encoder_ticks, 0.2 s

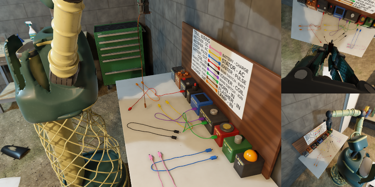R joints 159 36 61 107 -36 -93 57, 520 -108 668, 1 0 -100, 2 -100 0, 13. Torso joints 705. Base. Camera 355 -1246 850, 8 86 -51, 99 -14 -9
3854,2456,2739,3262,1635,985,2693,13,705,0,0,2048

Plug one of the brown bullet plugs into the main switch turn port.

3824,2478,2759,3307,1613,1008,2725,0,704,0,0,2048
